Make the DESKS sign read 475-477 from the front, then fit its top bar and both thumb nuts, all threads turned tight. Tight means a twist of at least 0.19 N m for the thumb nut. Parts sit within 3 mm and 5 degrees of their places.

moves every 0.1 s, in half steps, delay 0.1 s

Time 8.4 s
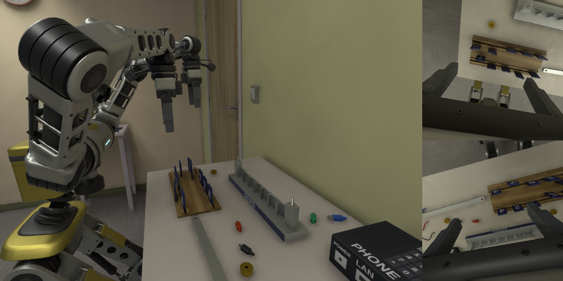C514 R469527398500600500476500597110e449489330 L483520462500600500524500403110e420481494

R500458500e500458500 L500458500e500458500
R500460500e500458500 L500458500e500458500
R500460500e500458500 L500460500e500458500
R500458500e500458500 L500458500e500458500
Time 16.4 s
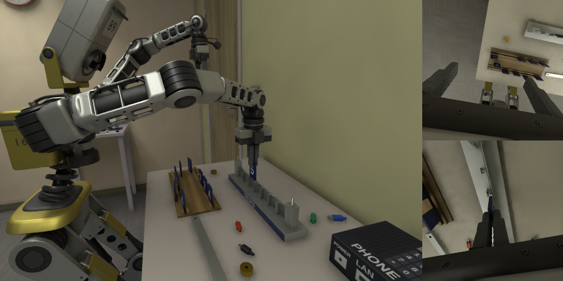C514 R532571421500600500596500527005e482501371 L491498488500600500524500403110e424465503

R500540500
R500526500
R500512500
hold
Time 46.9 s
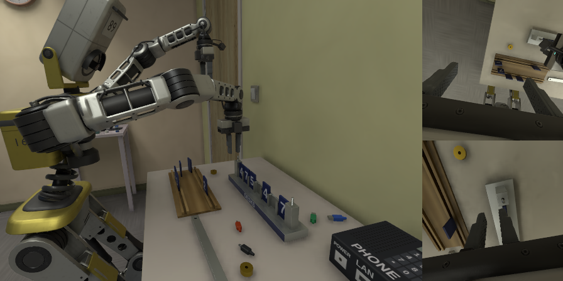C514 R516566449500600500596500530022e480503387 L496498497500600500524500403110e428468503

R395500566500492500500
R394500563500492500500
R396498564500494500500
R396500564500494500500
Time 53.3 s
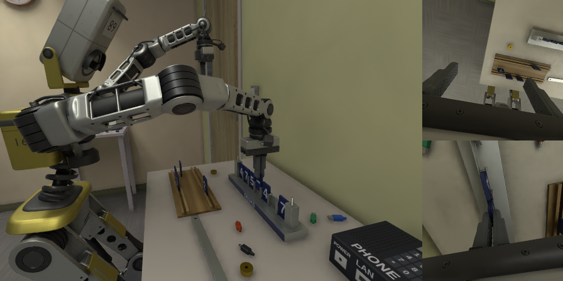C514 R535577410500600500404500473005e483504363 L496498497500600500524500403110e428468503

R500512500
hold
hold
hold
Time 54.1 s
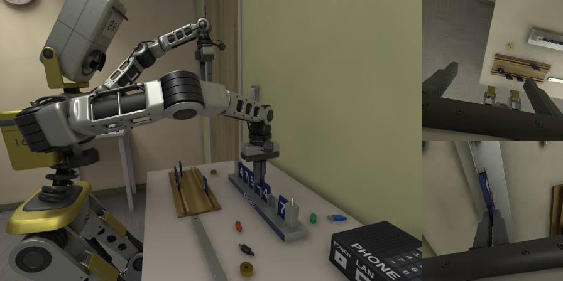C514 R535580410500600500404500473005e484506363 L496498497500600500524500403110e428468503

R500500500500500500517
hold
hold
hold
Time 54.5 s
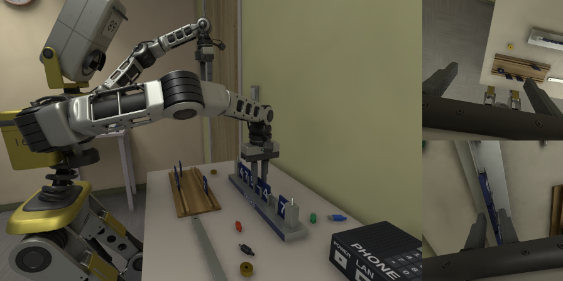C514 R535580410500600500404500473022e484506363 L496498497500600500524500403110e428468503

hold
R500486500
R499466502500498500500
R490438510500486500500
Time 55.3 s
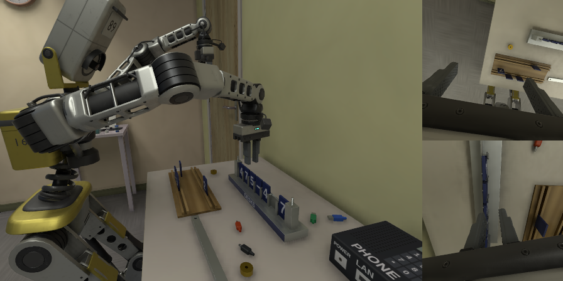C514 R528564416500600500418500443022e482498362 L496498497500600500524500403110e428468503

R414500567500394500503
R412500569500394500500
R414500567500394500500
R415500566500394500500e498496536
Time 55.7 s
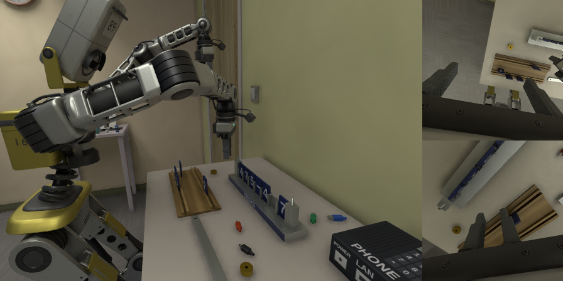C514 R509564431501600500483500401025e481496365 L496498497500600500524500403110e428468503

R415500566500394500500e496498542
R414500567502392501500e496504548
R414502567500392503500
R414500567500394500500
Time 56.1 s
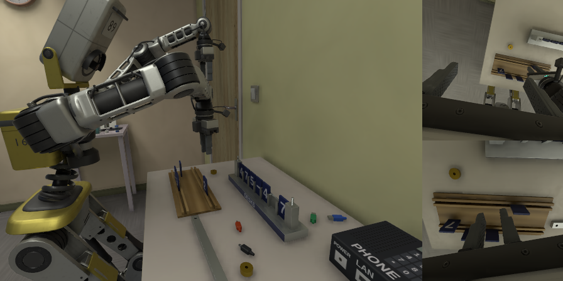C514 R491564445500600500559500419025e480496374 L496498497500600500524500403110e428468503

R415500566500394500500
R415500566500394500500
R418502565502396501500
R432522554502416501500
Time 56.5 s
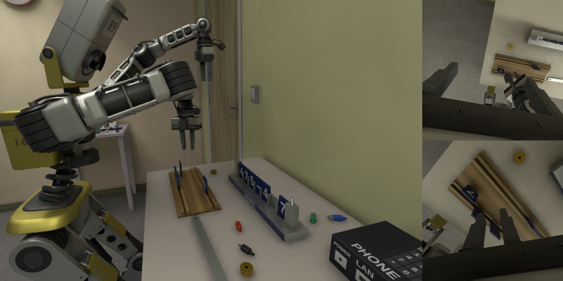C514 R472564460500600500599500486025e478498387 L496498497500600500524500403110e428468503

R453548535500442500500
R478554519500470500500
R492544507502490501500
R500526500
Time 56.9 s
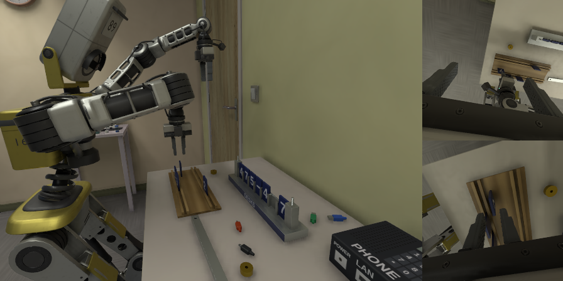C514 R464573467500600500597500523025e476504397 L496498497500600500524500403110e428468503

hold
hold
hold
R500512500500498500500
R500526500
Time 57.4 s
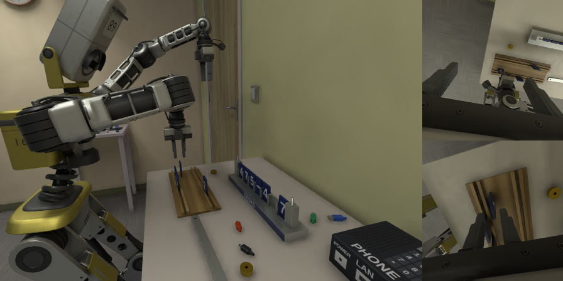C514 R464575467500600500597500523025e476506397 L496498497500600500524500403110e428468503

R499534502
R499534502
R500528500
R500518500
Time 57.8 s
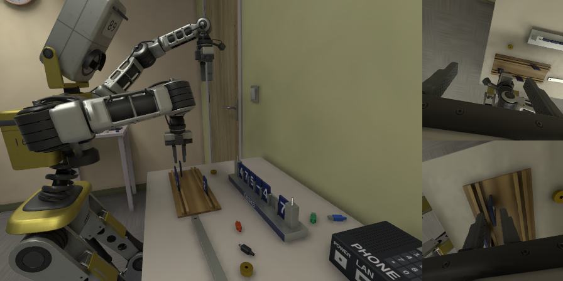C514 R463582467500600500597500524025e476509398 L496498497500600500524500403110e428468503

hold
hold
R500500500501500498475
hold
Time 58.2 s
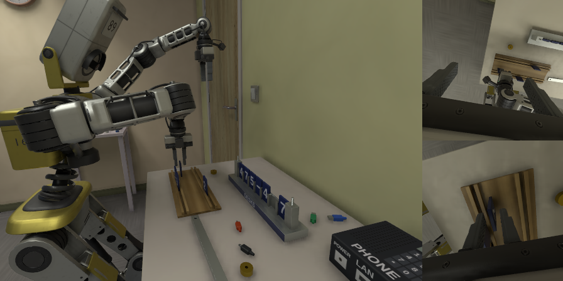C514 R463584467500600500597500524025e476511398 L496498497500600500524500403110e428468503

hold
hold
hold
hold
hold
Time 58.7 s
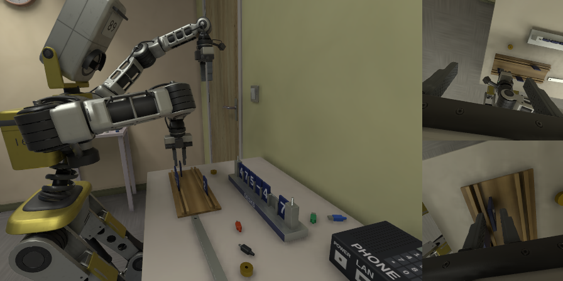C514 R463584467500600501597500524017e476511398 L496498497500600500524500403110e428468503

hold
hold
hold
R498480499
R501456498
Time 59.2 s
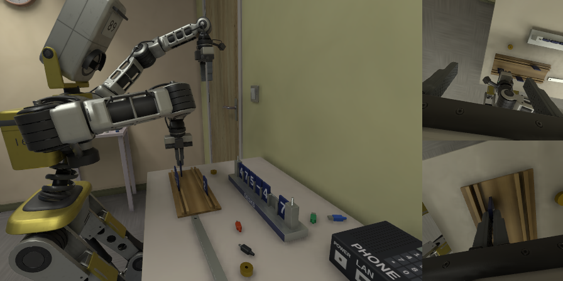C514 R464584467500600501597500524005e476511398 L496498497500600500524500403110e428468503

R506422495500506500500
R515400484499518502500e498440476
R541412459499548502500
R568442431499576502500
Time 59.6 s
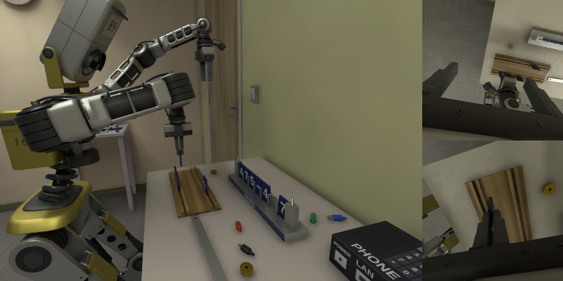C514 R465569465500600501598500518005e476502395 L496498497500600500524500403110e428468503

R585472414500596500500
R592492409498604499500
R593500407497606500500
R593500407499606502500
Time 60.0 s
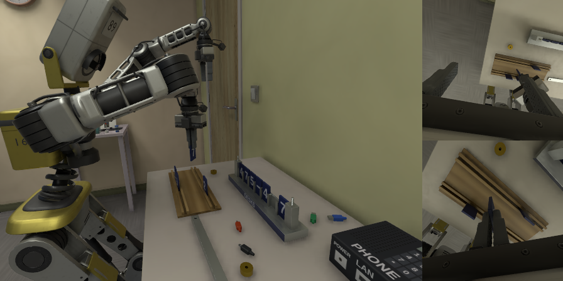C514 R482561448500600500588500453005e480495377 L496498497500600500524500403110e428468503

R593500407500608500500
R595500409500608500500
R595500409498606499500e494494442
R593500407498606499500e494494452
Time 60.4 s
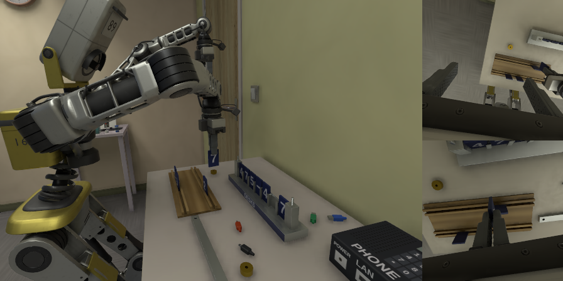C514 R502561428500600501528501404005e481495360 L496498497500600500524500403110e428468503

R593500407500606500500e496500459
R593500407500606500500
R592502409499606502500
R589500412497602500500
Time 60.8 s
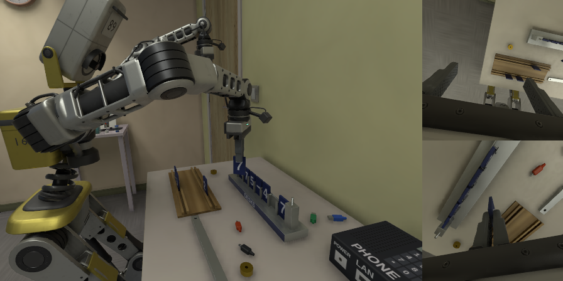C514 R522561408500600501451500413005e480495350 L496498497500600500524500403110e428468503

R576500422498588499500
R560502438498570499500
R539504462498544499500
R522508481500524500500
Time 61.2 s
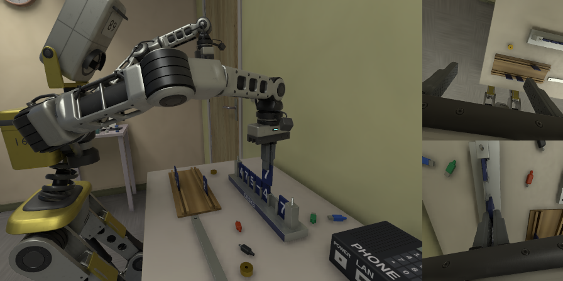C514 R539561391500600500408500462005e480498349 L496498497500600500524500403110e428468503

R509508492500510500500
hold
hold
hold
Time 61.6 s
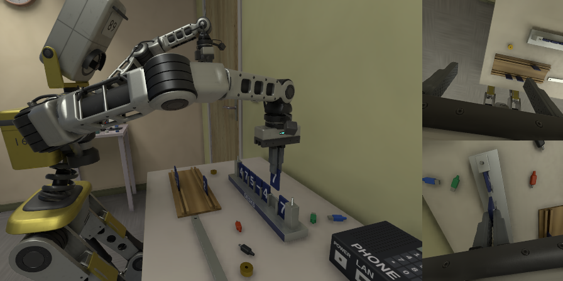C514 R541562388500600500404500473005e481499350 L496498497500600500524500403110e428468503

hold
R502518501
R500536503
R499546502500502500500
R500546500
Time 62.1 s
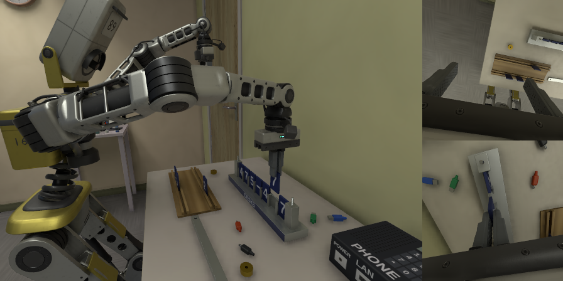C514 R542566389500600500404500472005e481501350 L496498497500600500524500403110e428468503

R500550500501500498500
R500552500
R500542500
R500526500
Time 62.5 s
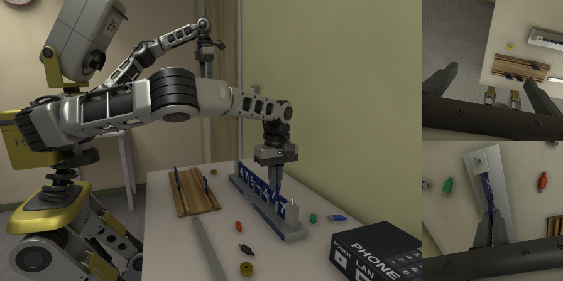C514 R542577389500600500404500473005e482506350 L496498497500600500524500403110e428468503

R500512500
hold
hold
R500502500500500500517 L502516494500488500497
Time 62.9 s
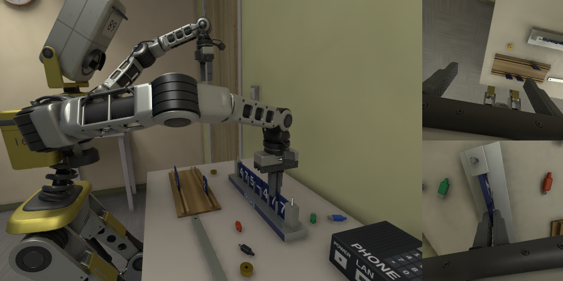C514 R542580389500600500404500473005e483508350 L496498497500600500524500403110e428468503

R500498500 L502536487500474500487
R500482500 L504566478500450500500
R498458499 L503594470500428500489e495516526
R484430485e485454476 L503616462500412500500e504526528
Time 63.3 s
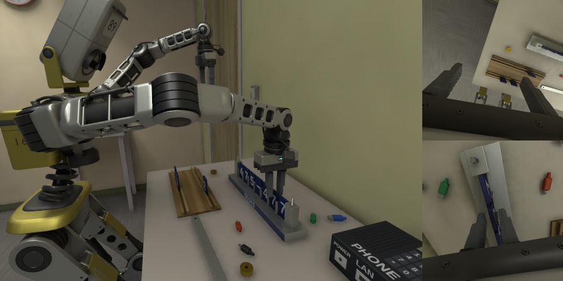C514 R542579389500600500404500473022e483507350 L496506494500600500543500410097e427469505

R465416466500500500508 L505626456500404500489e514538531
R439440438500498500500 L504628455500400500500e525544527
R415480417499498502505e446488379 L504630455498400499488e528542513
R403500406 L505630454500400500500e532544504
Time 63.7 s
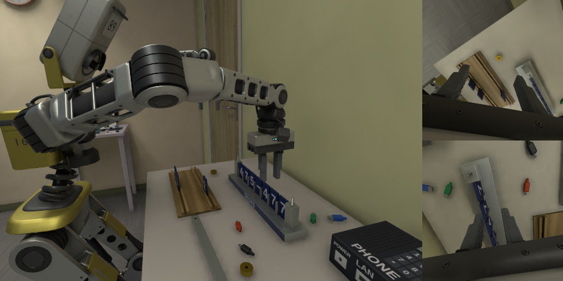C514 R534564381501600500404501472030e477496339 L497532486499600500591501458075e430476511

R403500403502498501505 L505628454501400498489e538546496
R403500406e416538386 L504628455501402498500e542550491
R403506406499498502505 L503628460498406499496e542554487
R411524409 L503622470498428499500e537560491
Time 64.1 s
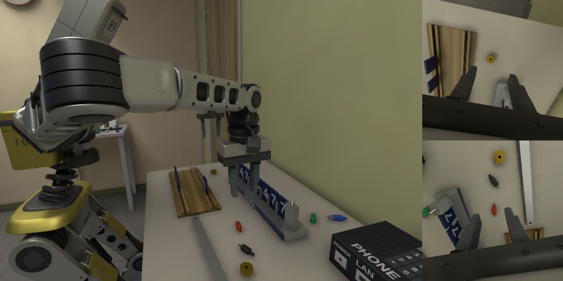C514 R513564362501600501404501471040e460500312 L498560476500600501596500529052e438486510

R421548422499498502500 L502608481500454500500e531564496
R450578450e446558462 L500578490500478500500e521550499
R480596477 L502548497500492497500
R495580494 L502522501
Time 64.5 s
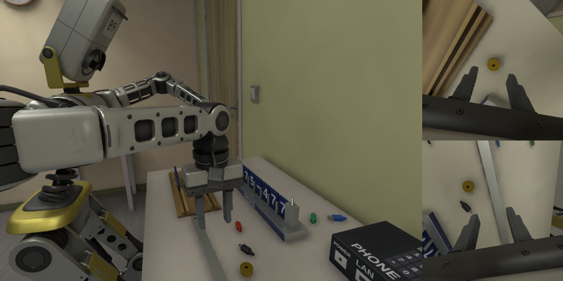C514 R498571347501600501405501470045e443513298 L498582471499600500579501562048e445499509

R498550499 L500508500500500500500
R500522500
R500508500
hold
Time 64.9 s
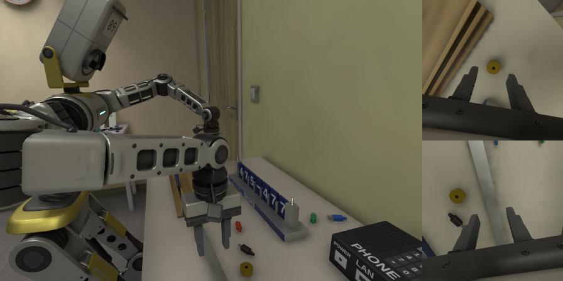C514 R496586345500600500405500470045e444515298 L498586471500600500578500563048e446500509

hold
R500516500 L502514501
R500532500 L503532502
R501542498 L503544502e507532500
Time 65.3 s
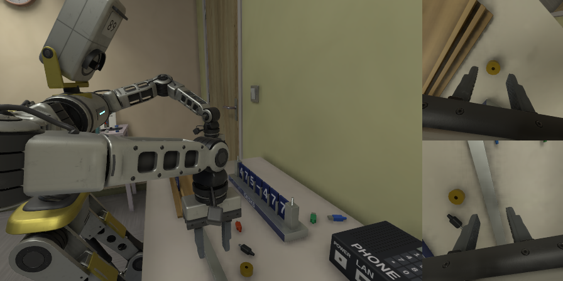C514 R496588345500600500405500470045e444515298 L499588471500600500578500563048e446501509

R501542498 L500544500e506540505
R500534500 L500534500e504532505
R499522502e504508501 L502520501
R500510500e501512498 L500508500
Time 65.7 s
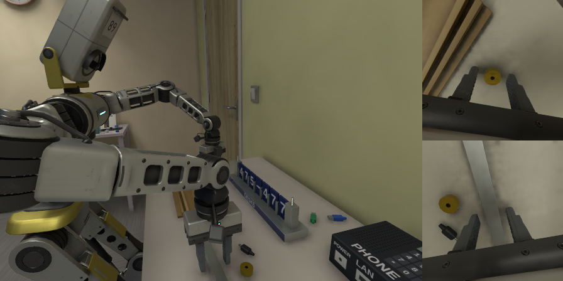C514 R497596345500600500405500470045e447517299 L499596471500600500577500563048e447508509

Re497506498
hold
R500500500500500500460 L500502500500500500460
R500500500500500500460 L500502500500500500460
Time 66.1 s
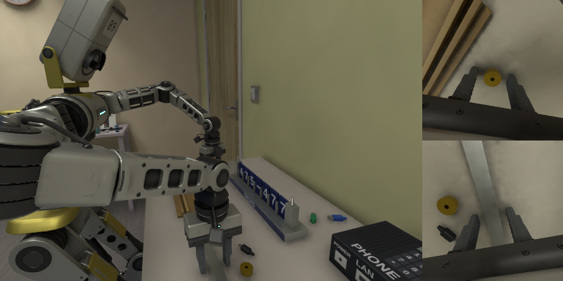C514 R497597345500600500405500470045e446518299 L499597471500600500578500563048e448508509

R500500500500500500460 L500500500500500500460
R500500500500500500490
R500500500500500500490
R500500500500500500490
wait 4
R500478500 L500482500
R502454501 L500458500
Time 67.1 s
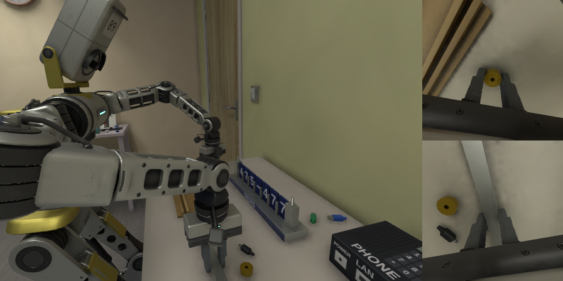C514 R497597345500600500405500470021e446518299 L499597471500600500578500563027e448508509

R504416508 L500422500
R510390520 L500394500500498500500
R530398550 L502376497500494500500
R550426583e576454552 L508378493500482500500
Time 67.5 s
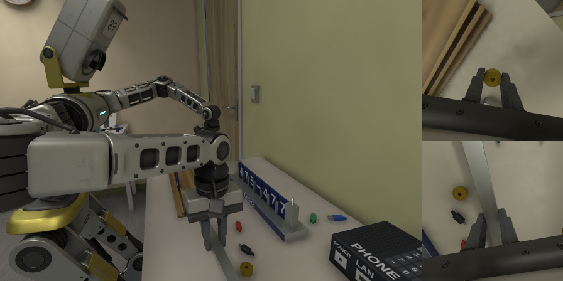C514 R498581347500600500405500470021e445516298 L499582471500600500577500563027e445501511

R563458608500502500500e595452577 L521400483499450502500
R569478618e595460593 L529430472499420502500e511462453
R570490619500502500500 L534462465502404501500
R570492619 L536484462501398498500
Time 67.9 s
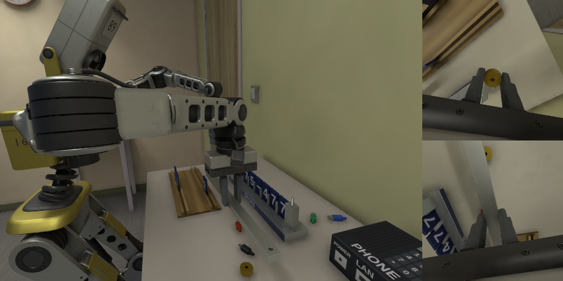C514 R510570368500600500404500471021e464507313 L503560467500600500551501586027e443490506

R570492619 L536494462501396498500
R569492618501502498500 L538494463500396500500
R566492611 L536494462500394500500
R559494598 L536494462500394500500
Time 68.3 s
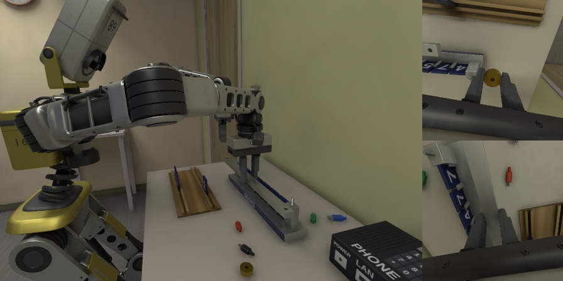C514 R525568393499600500404499472021e479505339 L510557459500600500477500597027e448489493

R542494570 L536494462501396498500
R526496542 L535494464501398498500
R514498518 L534494465501404498500e520536447
L531496469500414500500e518544451
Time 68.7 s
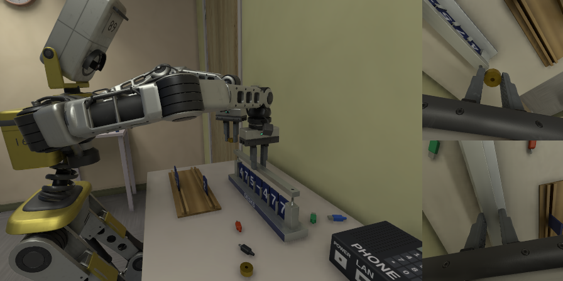C514 R535567409500600500404500473021e484507358 L518556451500600500415499553027e453493480

R502500501 L521498479498438499500e512532464
L512498487500462500500e505524476
R500498500 L506498495500480500500e501516488
hold
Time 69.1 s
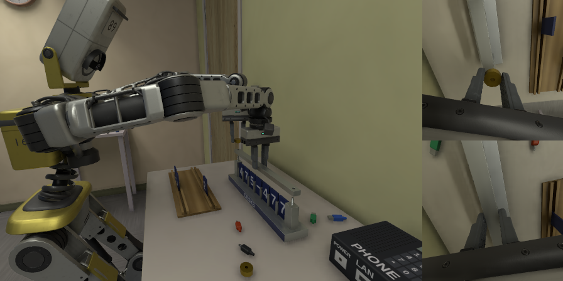C514 R535567410500600500404500473021e484507360 L523556446500600500400500508027e456500472

hold
hold
hold
hold
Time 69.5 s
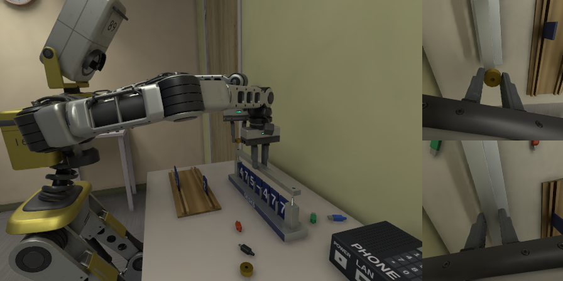C514 R535567410500600500404500472021e484507360 L523555446500600500400500505027e456501471

R500502500
R500506500
R500510500
R498510499
R498510499
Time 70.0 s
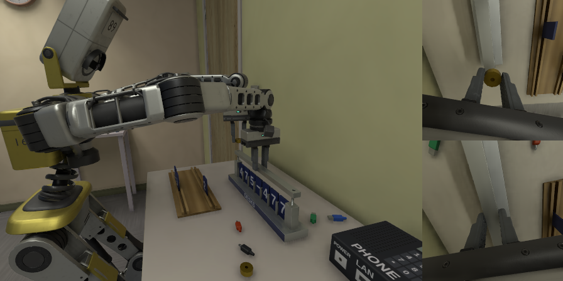C514 R535569410500600500404500473021e484508360 L524555446500600500400500505027e456501471

R500510500
R500510500
R500508500
R500510500
